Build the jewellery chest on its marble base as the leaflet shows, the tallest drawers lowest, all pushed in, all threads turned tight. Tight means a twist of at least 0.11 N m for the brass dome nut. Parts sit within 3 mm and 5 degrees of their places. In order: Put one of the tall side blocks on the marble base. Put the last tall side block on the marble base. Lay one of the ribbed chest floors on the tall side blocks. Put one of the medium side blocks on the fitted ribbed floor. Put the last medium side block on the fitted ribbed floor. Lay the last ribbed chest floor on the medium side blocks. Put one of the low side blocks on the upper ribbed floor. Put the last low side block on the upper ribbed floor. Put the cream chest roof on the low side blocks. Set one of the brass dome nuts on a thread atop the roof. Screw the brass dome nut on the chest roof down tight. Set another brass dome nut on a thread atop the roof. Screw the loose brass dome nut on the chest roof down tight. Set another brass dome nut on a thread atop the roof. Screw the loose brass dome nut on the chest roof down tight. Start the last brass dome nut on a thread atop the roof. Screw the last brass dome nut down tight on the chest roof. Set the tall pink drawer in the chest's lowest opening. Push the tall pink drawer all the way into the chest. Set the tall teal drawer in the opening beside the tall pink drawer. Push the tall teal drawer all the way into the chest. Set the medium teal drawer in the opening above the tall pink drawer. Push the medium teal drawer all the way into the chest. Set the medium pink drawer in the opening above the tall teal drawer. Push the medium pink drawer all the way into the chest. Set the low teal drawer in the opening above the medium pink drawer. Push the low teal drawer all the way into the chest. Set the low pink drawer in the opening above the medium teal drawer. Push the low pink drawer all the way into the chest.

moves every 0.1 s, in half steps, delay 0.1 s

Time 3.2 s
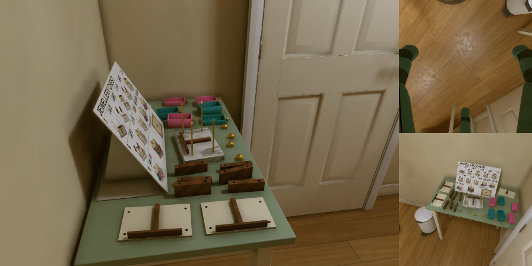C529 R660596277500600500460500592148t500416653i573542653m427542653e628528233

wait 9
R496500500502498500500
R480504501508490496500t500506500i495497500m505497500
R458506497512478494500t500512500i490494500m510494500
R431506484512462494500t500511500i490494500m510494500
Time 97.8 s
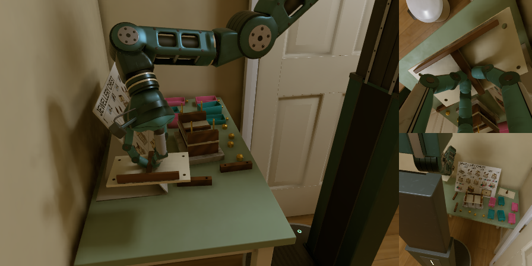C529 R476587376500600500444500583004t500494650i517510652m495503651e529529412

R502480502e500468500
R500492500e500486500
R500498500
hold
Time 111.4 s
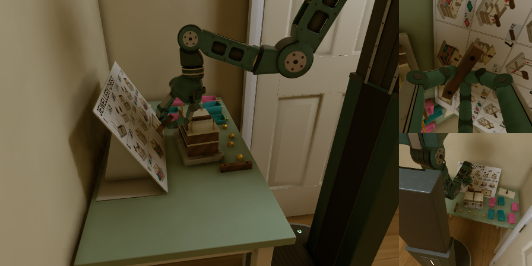C529 R475592438439579504422440518008t500477653i506503647m494503648e561548434

R494478556538458501500i490479487m511478486
R500480556540458497500i490479487m511478486
R506480556540456493500i490479487m511478486
R510480554538456487500i490479487m511478486
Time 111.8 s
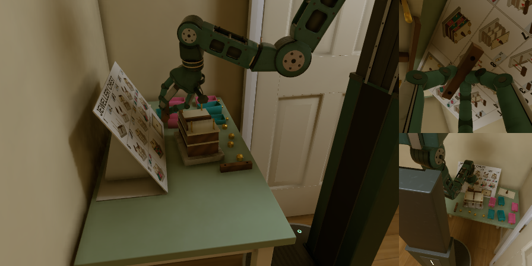C529 R474587450438578506423441476008t500477652i506504647m494503648e560548435

R512482550537458485500i490479488m511478486
R514482549535458483500i491479488m511478486
R520486545531458479500i491479488m511478486
R525486541529456475500i491479488m511478486
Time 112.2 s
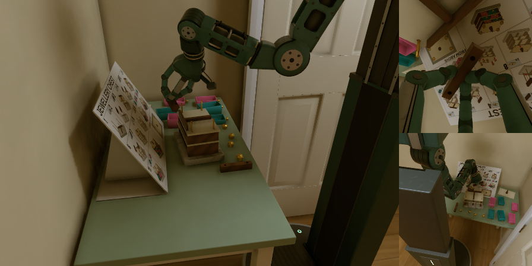C529 R477584461445583508431460439008t500477652i506504647m494503648e560547437

R529488535525456471500i491479488m511478486
R531492531521456469500i491479488m511478486
R535494527517456467500i491479488m511478486
R535496523515456466500i491479488m511478486
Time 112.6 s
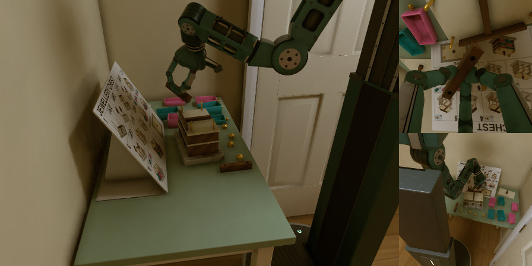C529 R484582468461592507450486414008t500477652i506504647m494503648e559547438

R535496521511454466500i491479488m511478487
R531498517507454466500i491479488m511478487
R528502515505452468500i491479488m511478486
R522506515503450472500i491479488m511478486
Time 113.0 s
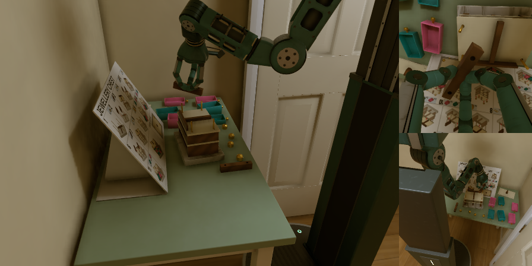C529 R492581473483598505480501402008t500477652i506504647m494503648e559547439

R516514511501450478500i491479488m511478486
R510524508501450482500i491479488m511478486
R504532504500460488500i491479488m511478486
R498536502500474494500i491479488m511478486
